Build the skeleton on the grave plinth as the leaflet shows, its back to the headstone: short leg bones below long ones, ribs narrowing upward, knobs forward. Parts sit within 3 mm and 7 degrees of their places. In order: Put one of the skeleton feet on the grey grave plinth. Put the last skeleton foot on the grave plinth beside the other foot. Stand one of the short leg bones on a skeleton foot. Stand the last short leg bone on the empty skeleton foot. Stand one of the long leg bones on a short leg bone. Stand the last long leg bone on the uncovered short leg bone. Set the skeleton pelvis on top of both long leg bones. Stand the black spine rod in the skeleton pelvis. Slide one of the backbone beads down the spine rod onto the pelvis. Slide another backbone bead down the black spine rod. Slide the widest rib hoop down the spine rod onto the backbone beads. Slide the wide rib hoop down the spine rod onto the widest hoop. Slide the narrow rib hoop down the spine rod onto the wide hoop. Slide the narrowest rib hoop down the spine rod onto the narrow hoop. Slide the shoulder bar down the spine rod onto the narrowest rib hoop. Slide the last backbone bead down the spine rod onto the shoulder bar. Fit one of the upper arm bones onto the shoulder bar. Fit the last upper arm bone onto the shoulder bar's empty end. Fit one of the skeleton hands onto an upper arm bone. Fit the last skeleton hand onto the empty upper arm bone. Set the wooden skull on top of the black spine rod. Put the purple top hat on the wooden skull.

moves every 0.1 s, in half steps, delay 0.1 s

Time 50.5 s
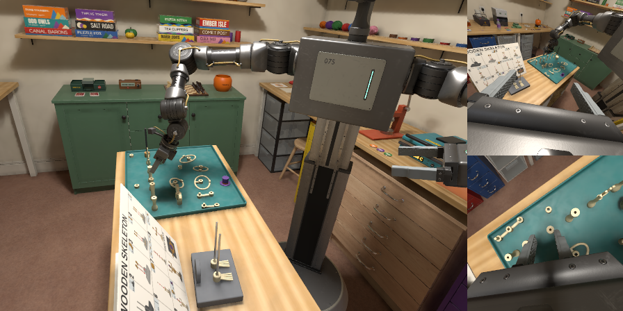C526 R428652506452588503506500600035e454546548 L594564387420528554556500583110e704540392

R495532504
R501518502
R501508502
R501504502
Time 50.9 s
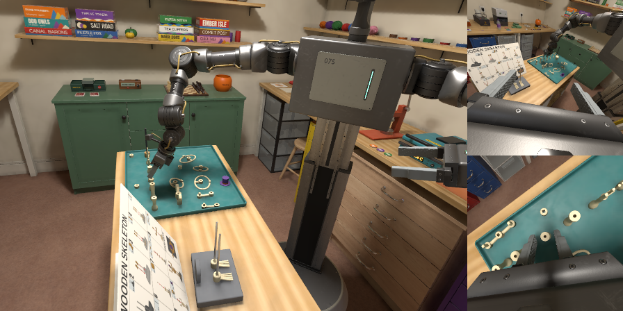C526 R425660508453588503507500600035e455548546 L594564386420528554556499583110e704540392

hold
hold
hold
hold
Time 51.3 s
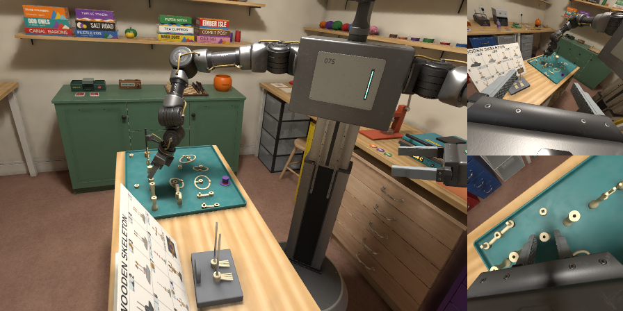C526 R425660509453588503507500600035e455549546 L594564386420528554556500583110e704540392

hold
R500518496
R499536494
R499538494
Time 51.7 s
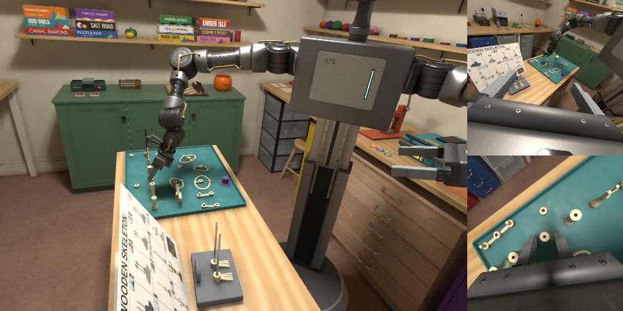C526 R425663508453588503507500600035e455549545 L594564387420528554556500583110e704540392

R499528498
R500514500
hold
hold
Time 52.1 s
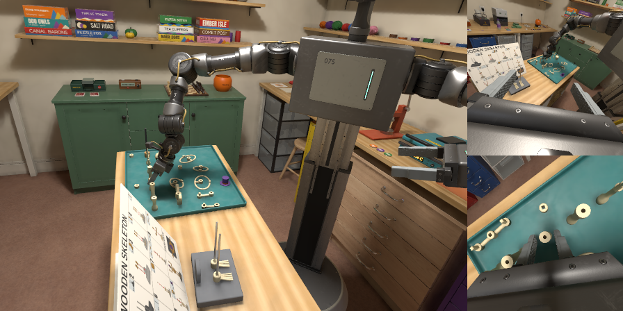C526 R425668508453588503507500600035e455553542 L594564386420528554556500583110e704540392

R500500500500500500475
hold
hold
hold
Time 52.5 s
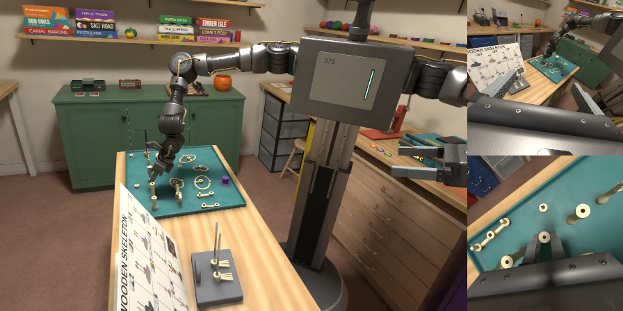C526 R425668508453588503507500600020e455553542 L594564386420528554556500583110e704540392

hold
hold
R500474500
R500450500
R500436500
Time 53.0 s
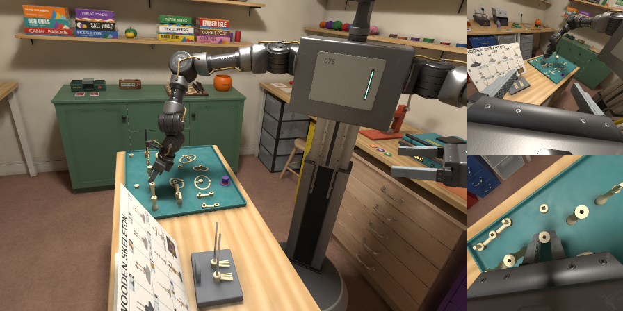C526 R425664507453588503507500600020e455552542 L594564386420528554556499583110e704540392

R505436496
R514422483500494500500
R524412465500486500500
R539420441500474500500e495468504
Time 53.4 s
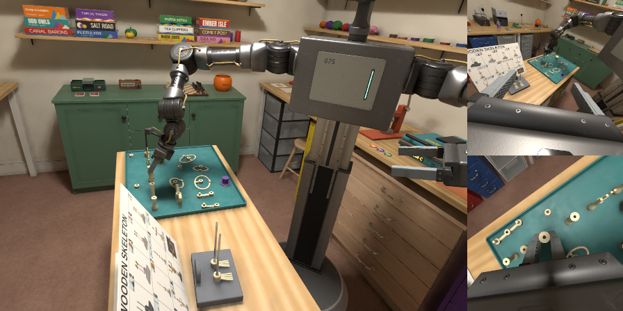C526 R427649505453588501504500600020e455546549 L594564386420528554556500583110e704540392

R553440423500466500500e496476476
R563456410500462500500
R565466407500462500500
R566470404500460500500
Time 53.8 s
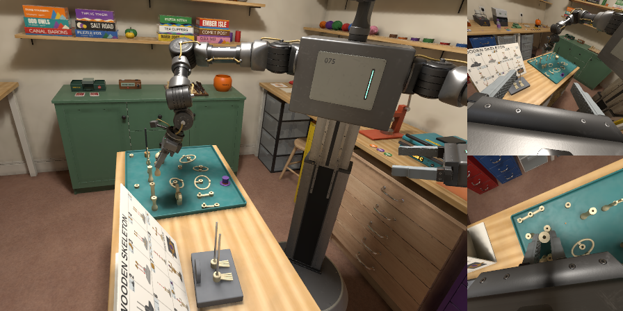C526 R438637489454588490480501598020e454540547 L594564386420528554556500583110e704539392

R565470407502460499500
R568468408500460500500
R568468408500460500500e502486431
R568468408500460500500e505484430
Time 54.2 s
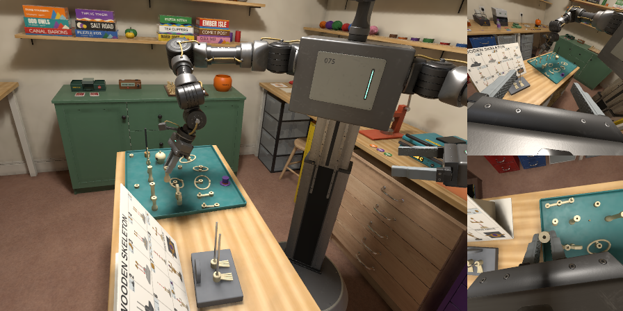C526 R452631470459588478453500588020e453539534 L594564386420528554556500583110e704539392

R566468409500460500500e506482431
R569470410499460498500
R569470410499460498500
R568468408499460498500
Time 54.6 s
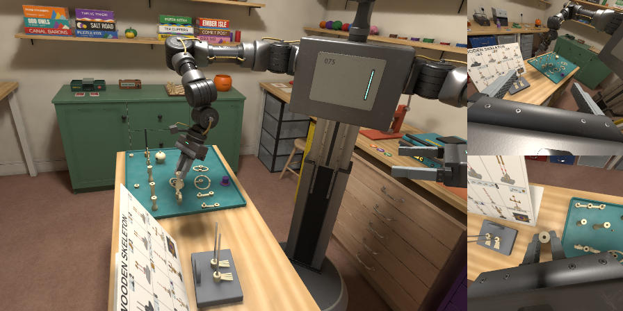C526 R466624451467588467429500571020e454536519 L594564386420528554556500583110e704540392

R567468410500462500500
R569468410500462500500e521482429
R569468410500460500500e524478432
R571468409500458500500
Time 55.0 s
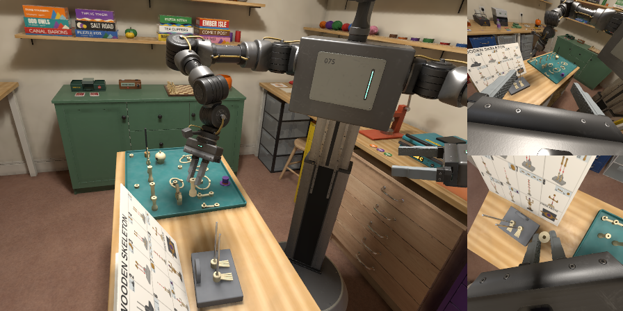C526 R480618432477589459413500549020e458533505 L594564386420528554556500583110e704540392

R568470412499460498500
R561480422499466498500
R552494435497472499500
R533512461498482501500
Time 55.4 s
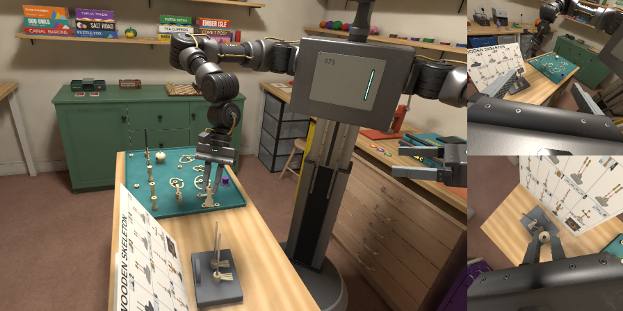C526 R494613414489589455403500523020e464530492 L594564386420528554556500583110e704540392

R514520483
R503518497500496500500
R500510500
hold
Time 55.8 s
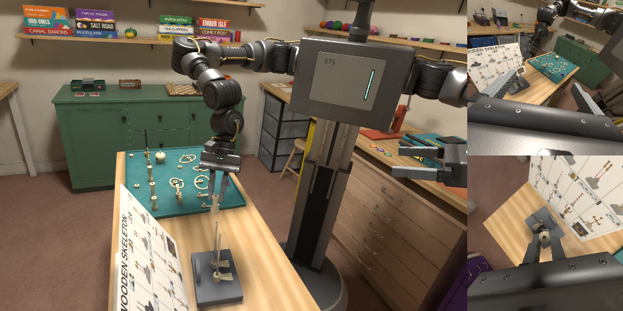C526 R497616410492588454401500517020e466533488 L594564386420528554556500583110e704540392

hold
hold
R508502483
R512504468
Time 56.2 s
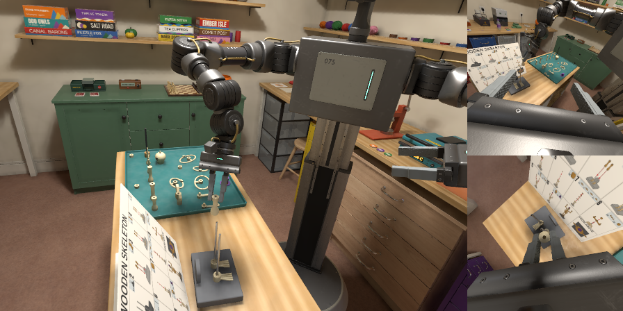C526 R497617410492588454401500517020e466533488 L594564386420528554556500583110e704540392

R512512468
R506516480
R503518492
R500516500
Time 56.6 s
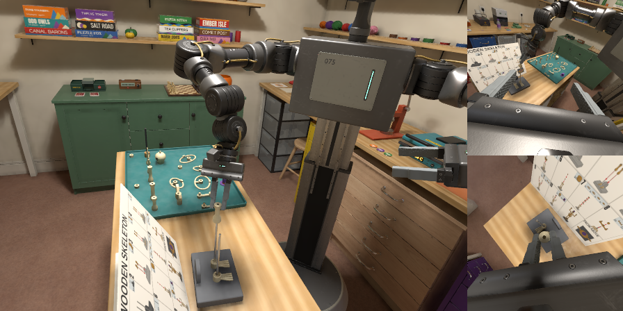C526 R499619405492589454401500517020e469535483 L594564386420527554556499583110e704540392

hold
hold
hold
R501520502
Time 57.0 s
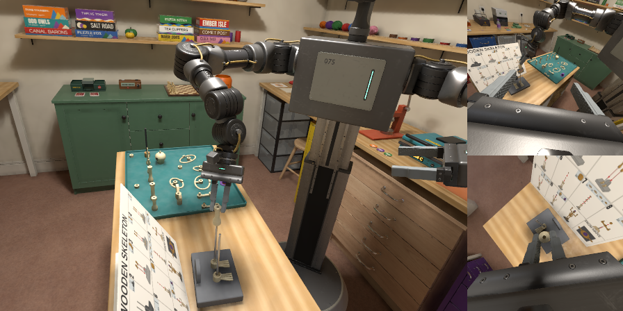C526 R499621405492588454401500517020e469537483 L594564386420528554556500583110e704540392

R501540502e502518495
R500562500
R500572500
R500582500
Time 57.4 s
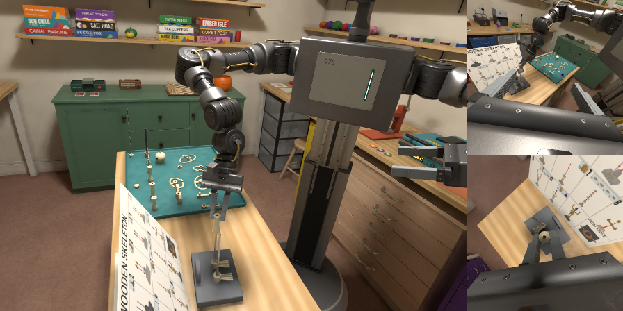C526 R499630405492589454401500517020e470540482 L594564386420528554556500583110e704540392

R500582500
R500580500
R501576502
R501564502
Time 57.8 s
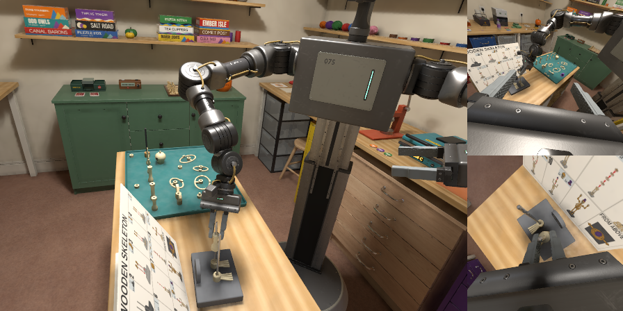C526 R499647405492589454401500517020e473552481 L594564386420528554556500583110e704540392

R500552500
R500536500
R500520500
R501508502
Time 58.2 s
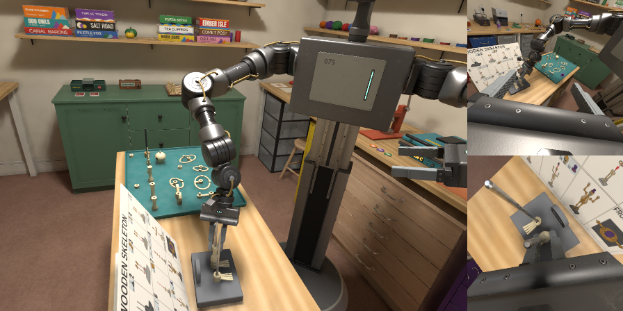C526 R499657405492588454401500517020e475560480 L594564386420528554556500583110e704540392

hold
hold
R500500500500500500510
R500500500500500500508
hold
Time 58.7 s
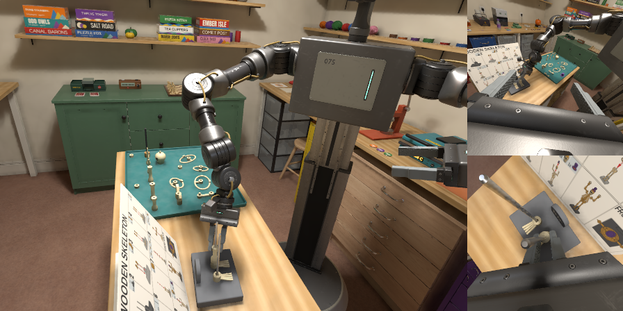C526 R499658405492588454401500517025e475560480 L594564386420528554556500583110e704540392

hold
R501488506e495486502
R503468516e484472509
R494448536500504500500
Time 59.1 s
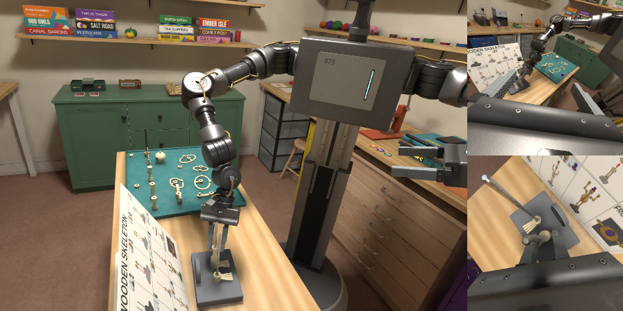C526 R499656405492588454401500517028e475560481 L594564386420528554556500583110e704540392

R480440557500512500500
R456450573500520500500
R433474581500528500500
R420496585500534500507
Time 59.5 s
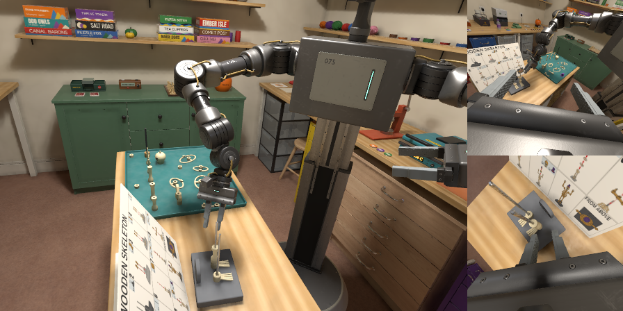C526 R493646418488588455404500527028e467552489 L594564386420527554556500583110e704540392

R413502585500536500500e464492576
R415502584502536499500e469486571
R415500584500536500500
R416500586500536500500
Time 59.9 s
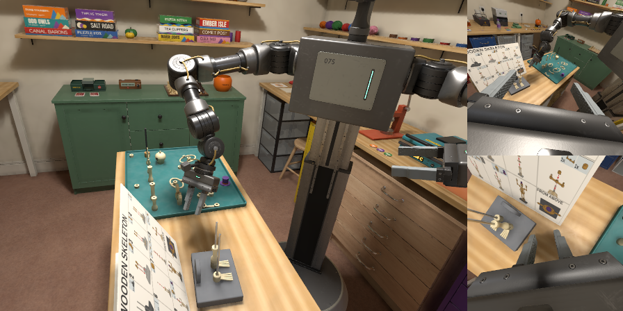C526 R475645435477588459414500551035e460550505 L594564386420528554556500583110e704540392

R412500588500538500500
R413500585500536500500
R415502584500536500500
R416500586500536500500e490484566
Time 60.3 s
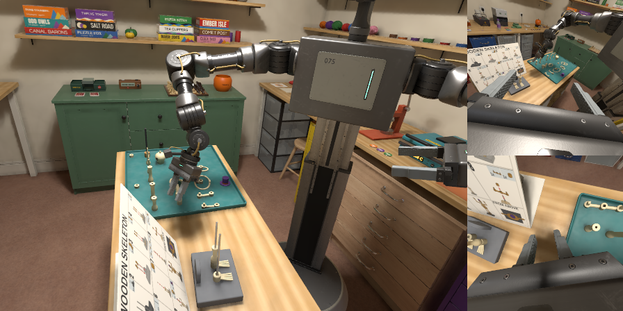C526 R458646453467588466430501571035e455549521 L594564386420528554556500583110e704540392

R416500586501536502500
R424504578501534502500
R433516570500530500500
R452524550500520500500
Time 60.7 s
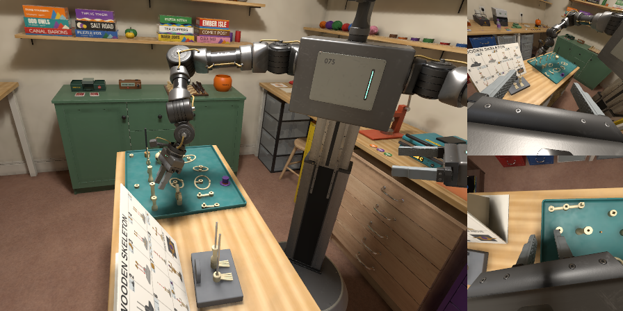C526 R441646470459588476450501587035e454547534 L594564386420528554556500583110e704540392

R475526527500510500500
R491522509
R498514501501502502500
hold
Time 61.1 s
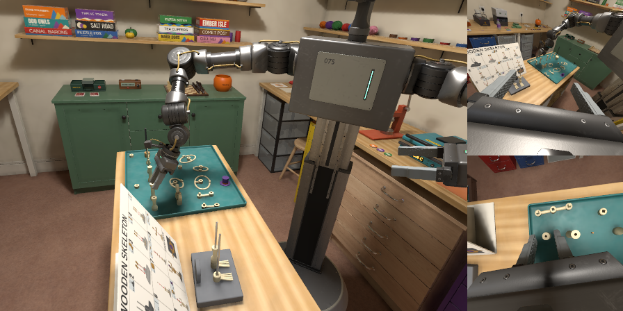C526 R436651475458588479456501590035e454548538 L594564386420528554556500583110e704540392

hold
hold
hold
R501516497501500497500
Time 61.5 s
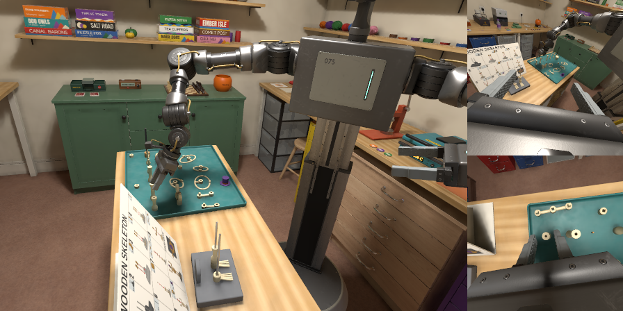C526 R436652475457588479457500590035e454549537 L594564386420528554556500583110e704540392

R500532496
R500546496
R501552497500498500500
R500550500
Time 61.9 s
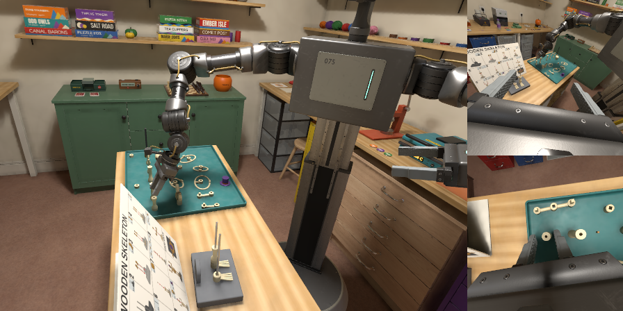C526 R436659474458589480457500590035e455552535 L594564386420528554556500583110e704540392

R500544500
R501532502
R503520501
hold
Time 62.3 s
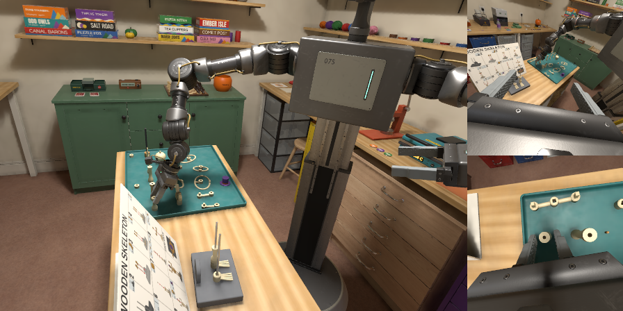C526 R436667475458589479456500590035e456557531 L594564386420528554556500583110e704540392

R500502500
hold
R500500500500500500475
hold
hold
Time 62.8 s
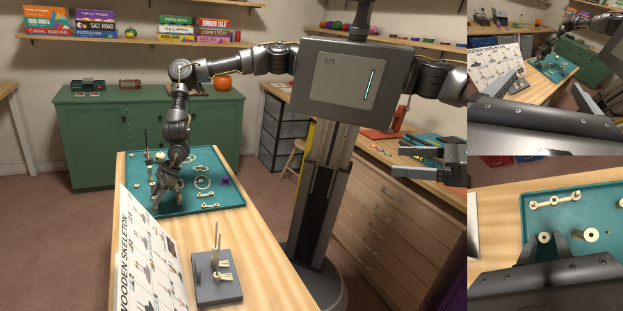C526 R436668475458589479456500590031e456558531 L594564386420528554556500583110e704540392

hold
hold
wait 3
R500474500e495480504
R502450499
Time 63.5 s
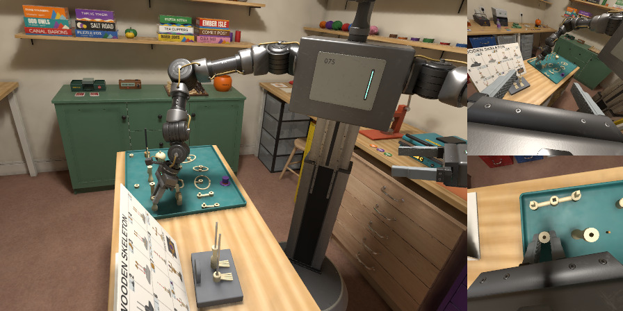C526 R436668474458589479456500590020e456558531 L594564386420528554556500583110e704540392

R508444490
R521454478500502500500
R539458456
R555458438500502500500
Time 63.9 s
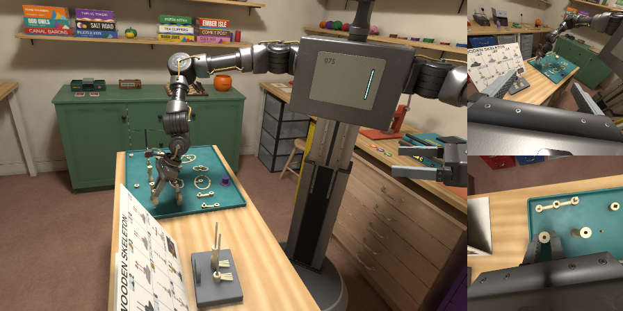C526 R438658472458588479456501590020e455552532 L594564387420528554556500583110e704540392

R564456427
R567454426500504500500e512488411
R566454426
R566454426502504499500
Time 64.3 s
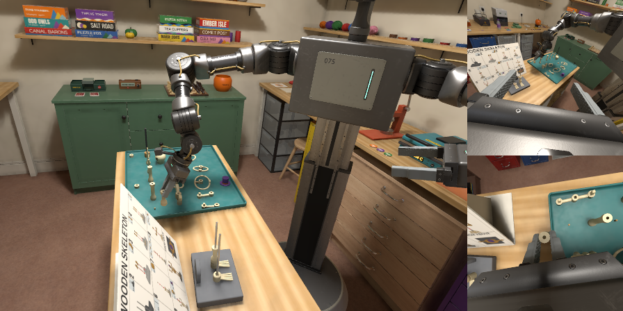C526 R450649459458588479458501591020e456551519 L594564386420528554556500583110e704540392

R566456426
R567454426
R567454426501502502500e541468396
R568454427500504500500e552448391
